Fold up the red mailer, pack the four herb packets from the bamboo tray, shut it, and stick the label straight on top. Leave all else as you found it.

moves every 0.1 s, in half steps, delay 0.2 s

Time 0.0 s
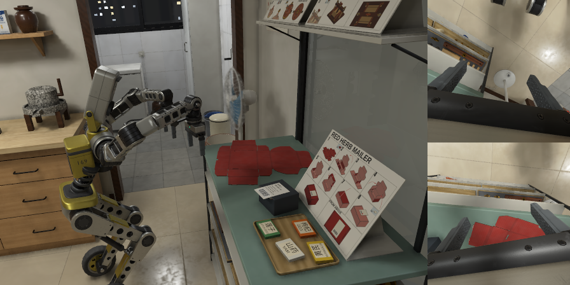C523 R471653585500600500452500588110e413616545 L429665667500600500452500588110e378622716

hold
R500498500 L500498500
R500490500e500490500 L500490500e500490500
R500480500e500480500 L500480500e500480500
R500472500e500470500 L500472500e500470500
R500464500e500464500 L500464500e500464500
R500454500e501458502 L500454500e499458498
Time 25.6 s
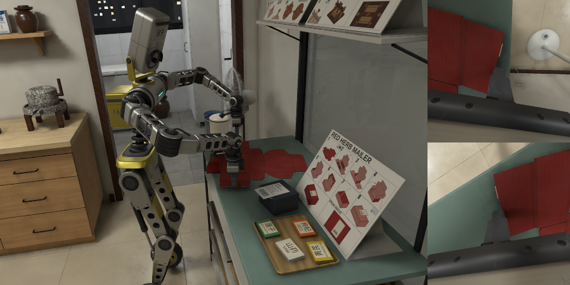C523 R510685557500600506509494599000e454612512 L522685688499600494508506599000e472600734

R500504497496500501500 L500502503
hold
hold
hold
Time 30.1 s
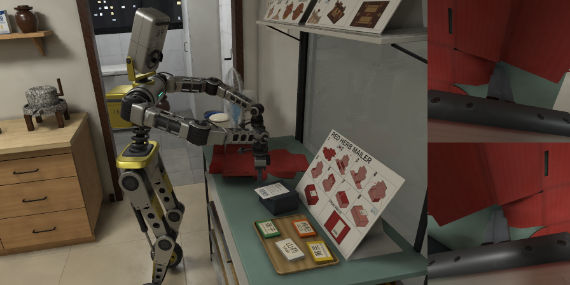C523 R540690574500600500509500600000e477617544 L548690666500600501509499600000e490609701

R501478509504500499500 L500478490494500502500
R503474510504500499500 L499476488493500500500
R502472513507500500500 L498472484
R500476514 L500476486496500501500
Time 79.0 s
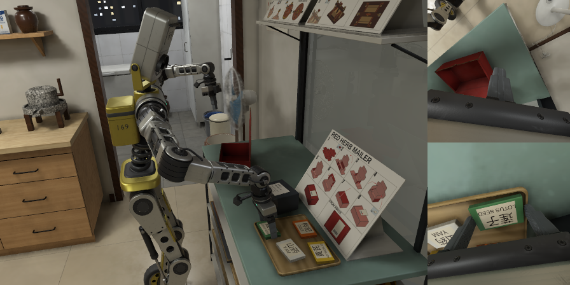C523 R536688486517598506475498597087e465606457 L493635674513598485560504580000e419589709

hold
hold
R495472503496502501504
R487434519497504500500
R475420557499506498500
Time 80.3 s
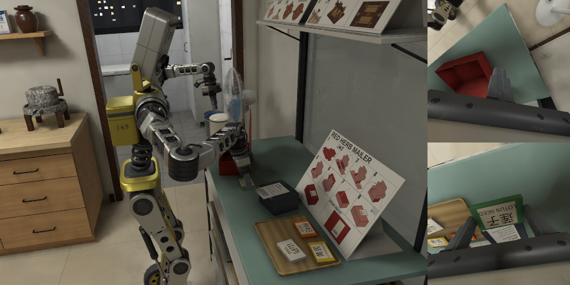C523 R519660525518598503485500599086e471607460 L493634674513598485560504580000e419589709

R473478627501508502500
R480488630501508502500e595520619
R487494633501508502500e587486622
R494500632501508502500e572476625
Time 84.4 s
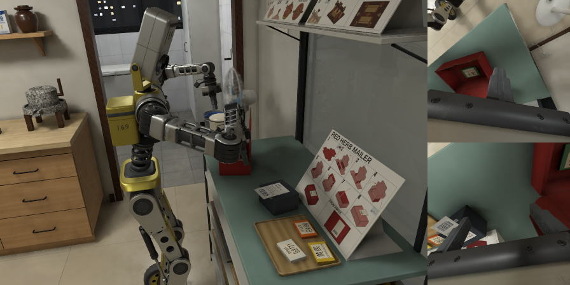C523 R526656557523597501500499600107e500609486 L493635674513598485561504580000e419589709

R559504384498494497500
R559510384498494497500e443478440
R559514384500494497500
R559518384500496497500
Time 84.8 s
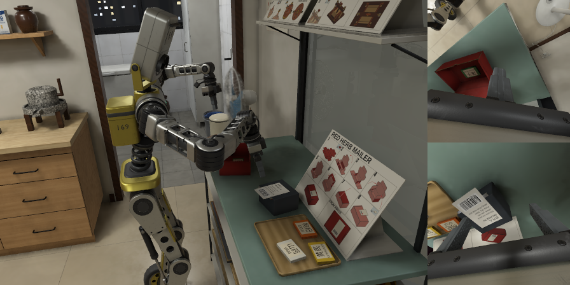C523 R537656534525597501496500600107e490607473 L493635674513598485561504580000e419589709

R559526386500496497500
R558530389499496496500
R558536389499494496500
R555540392500494497500
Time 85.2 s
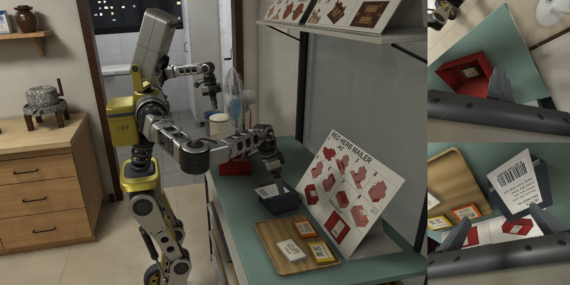C523 R552662506527596503492500600107e478604463 L493634674513598485560504580000e419589709

R548546409499492496500
R537548432498492494500
R520532463499494496500
hold
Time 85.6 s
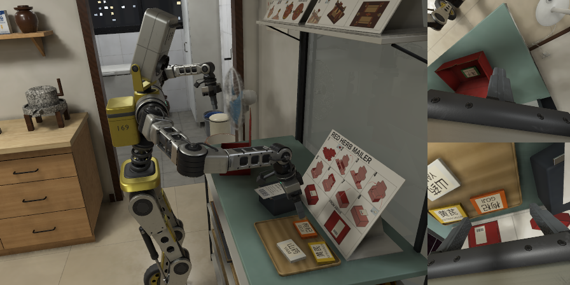C523 R561670487529596504487500599107e477606463 L493634674513598485561504580000e419589709

R501500502
hold
R503506500
R514530500
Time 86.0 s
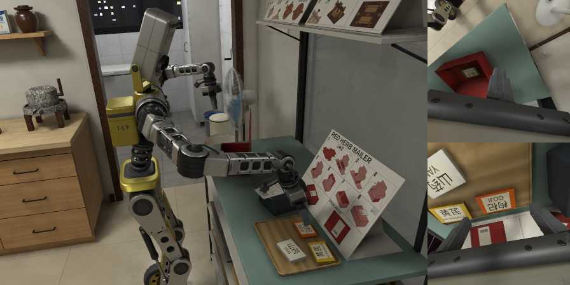C523 R563673484530595505485500599107e477607463 L493635674513598485560504580000e419589709

R525556497e529518523
R523562498e524518523
R514552500
R506538501
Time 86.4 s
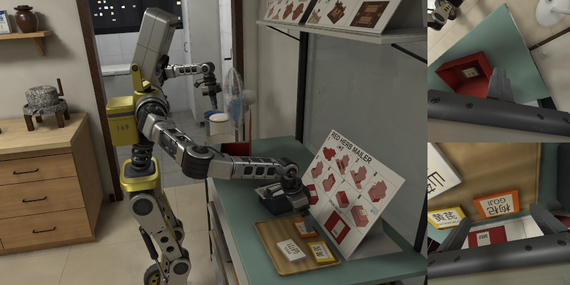C523 R567682483530595505485500599107e482610467 L493634674513598485561504580000e419588709

R503526500
R500514500
hold
hold
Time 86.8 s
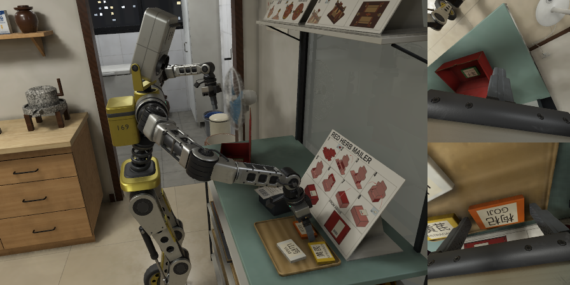C523 R568688484530595505485500599107e484613469 L493635674513598485561504580000e419589709

R500500500500500500474
hold
hold
hold
hold
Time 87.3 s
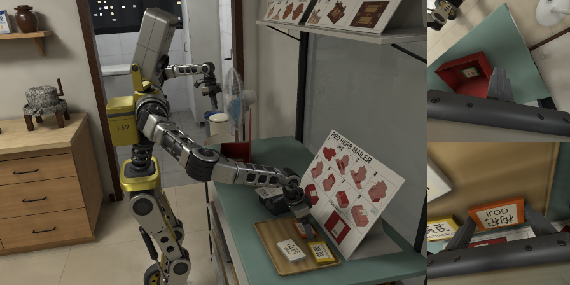C523 R568688484530595505485500599087e484613469 L493635674513598485560504580000e419589709

R500500500500500500492
hold
R500500500500500500504
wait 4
R498460501
R495418506500502500500
R480398524
R461400545500502500500
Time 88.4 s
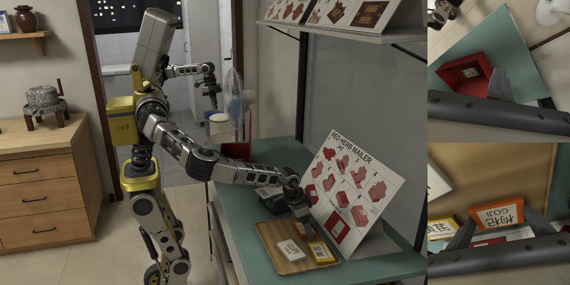C523 R567683484531595504486500599086e482610467 L493635674513598485560504580000e419589709

R445412564500504500500
R434428577
R427440584501502502500
R425448588503502500500
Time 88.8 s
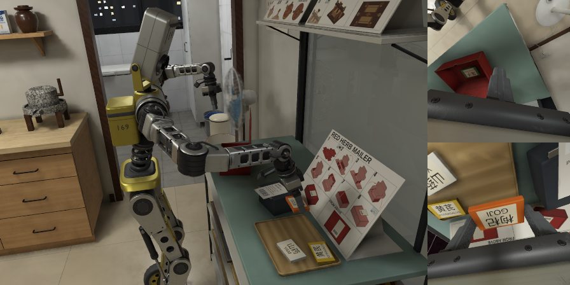C523 R558663495531595503488500599086e475604462 L493635674513598485560504580000e419589709

R426456592503504500500
R427462597e516492508
R429472603501502502500e535494522
R432480608501504502500
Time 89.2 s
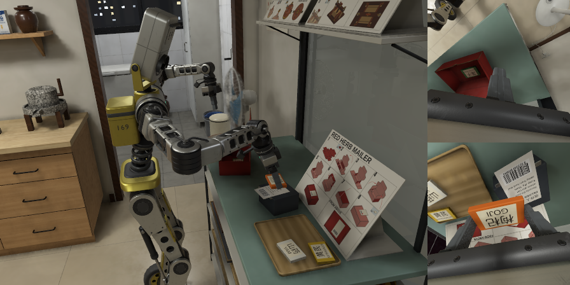C523 R544652511532595504490499600086e474602461 L493635674513598485561504580000e419589709

R437490611
R441498614501502502500
R448508616501504502500
R453516617500504503500
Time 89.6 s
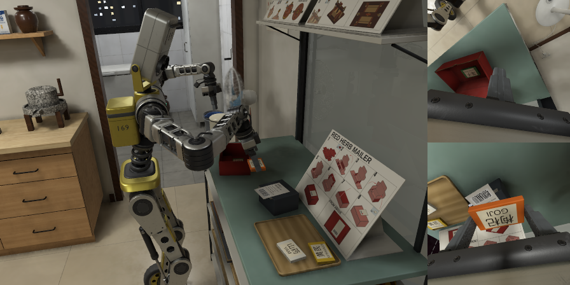C523 R528648537532595503493499600086e488603470 L493634674513598485560504580000e419589709

R459520618498504501500
R465522619500504500500
R473524620501504502500
R481526622501504502500e539516627
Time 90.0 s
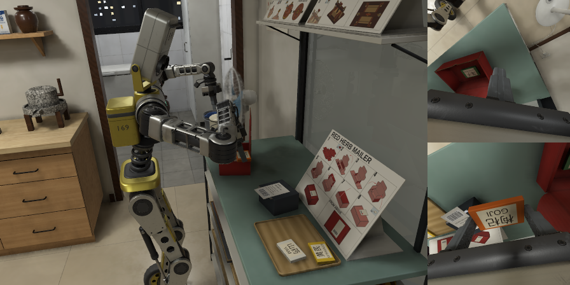C523 R520650560531595501496500600086e502608487 L493634674513598485560504580000e419589709

R490528623502504499500
R498528624502504499500
R506530621500504500500
R511532618502506499500
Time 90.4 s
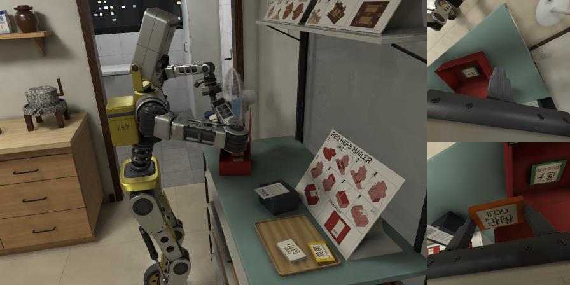C523 R516657590531595500500500600086e512613523 L493635674513598485560504580000e419589709

R511536608502508499500
R510536589502508499500e478508587
R507524551502506499500
R504508517
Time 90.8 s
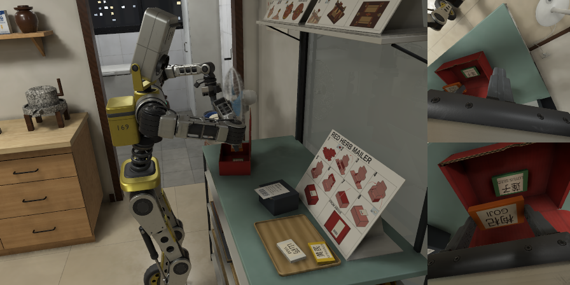C523 R517664614530595498506501600086e508616546 L493635674513598485560504580000e419588709

hold
hold
hold
hold
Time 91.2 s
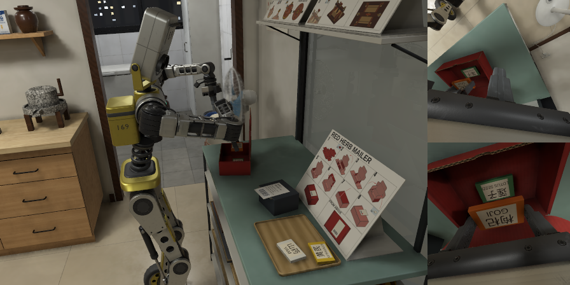C523 R518666618531595498508500600086e508616548 L493635674513598485561504580000e419588709

R500530500
R500562500
R500576500
R500572500
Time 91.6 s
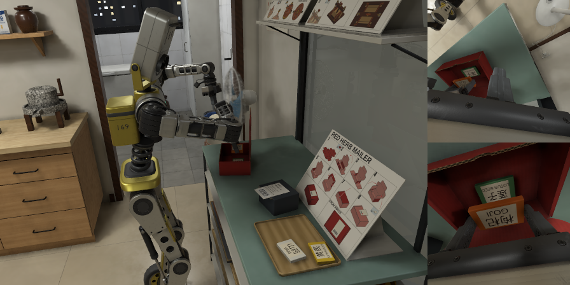C523 R518673618531595497508500600086e507619548 L493635674513598485560504580000e419588709

R500556500
R500536500500500500518e496510501
R500516500
hold
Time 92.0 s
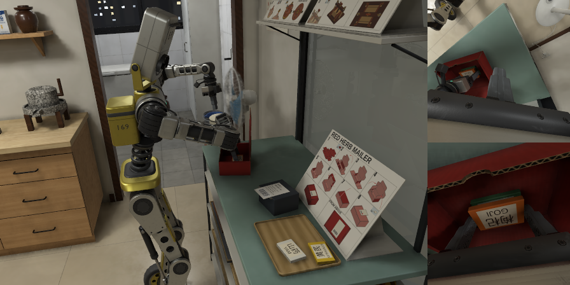C523 R518685618531595497508500600098e504625548 L493635674513598485560504580000e419588709

R500500500
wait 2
R500458493500496500500
R499418478500494503500
R500414441500492503500
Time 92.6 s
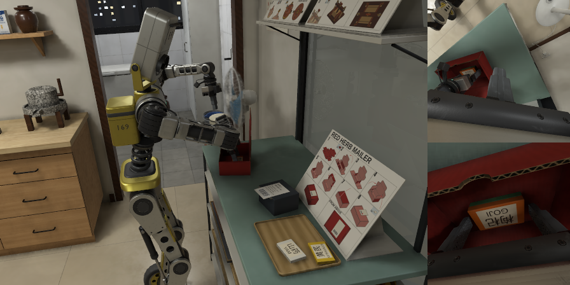C523 R518683618531595498506500600104e505623547 L493635674513598485560504580000e419589709

R500430404498490504500e531464402
R501446381498492504500
R502456376500494503500
R504466372498494501500
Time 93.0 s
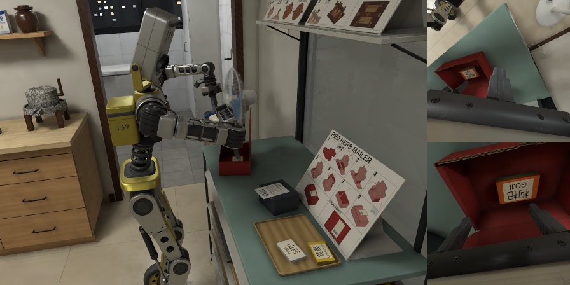C523 R518667600529596500500500600104e511616528 L493635674513598485561504580000e419589709

R507474369497494502500
R514482369498494504500e468474366
R519486368500494503500e452472367
R522492369498494501500e437474371
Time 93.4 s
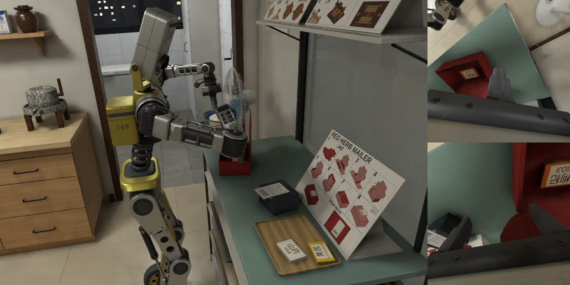C523 R519661576528596501496501600104e509614507 L493635674513598485561504580000e419589709

R526498371497494502503
R530502373498496504500
R532504373500496503500
R535506374498494501500
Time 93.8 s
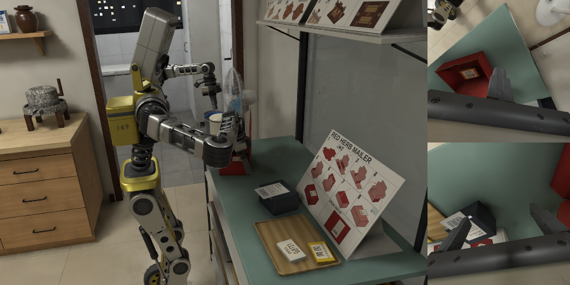C523 R525660544526597501491501600107e491607474 L493635674513598485561504580000e419588709

R536508376498494501500
R536512376500494503500
R536512376500494503500
R536512376497494502500
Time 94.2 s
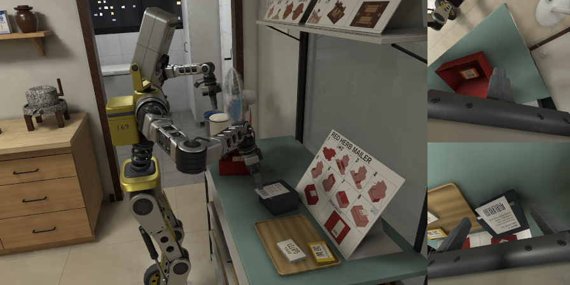C523 R533661516524597503486501599107e473602460 L493635674513598485560504580000e419588709

R536514376497492502500
R535516377500490503500
R534518375500490503500
R534520375498490504500
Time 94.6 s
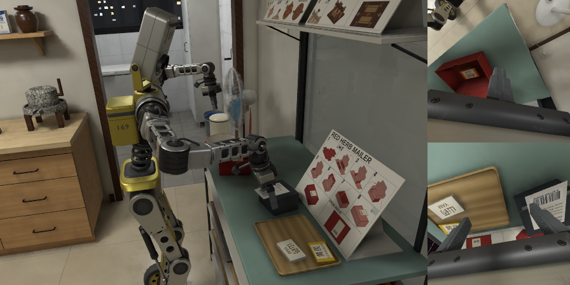C523 R539664492522597503482501598107e465600457 L493635674513598485560504580000e419588709

R534520380498488504500
R528528399499484506500
R520534424499482506500
R511524460500488503500
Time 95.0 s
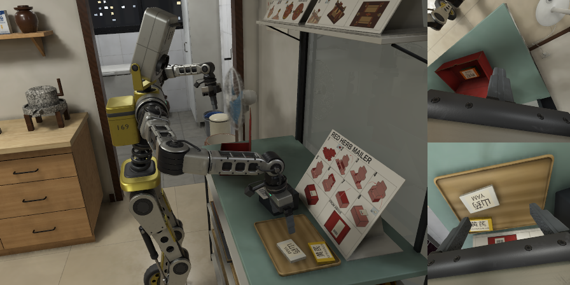C523 R547669463518598505472500596107e466601457 L493635674513598485561504580000e419588709

hold
hold
hold
R508532497500498500500e515502507
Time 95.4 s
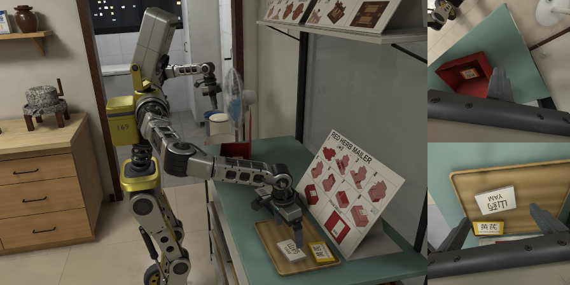C523 R548672458516598506467500594107e469603458 L493635674513598485560504580000e419588709

R511560495
R512562499
R506554501
R503540500
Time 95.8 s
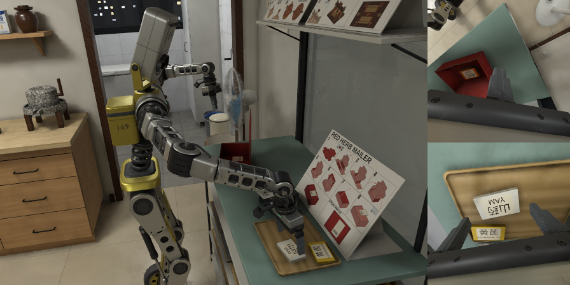C523 R550682458516598506466499594107e473605460 L493635674513598485561504580000e419588709

R500528500
R500514500
R500504500
hold
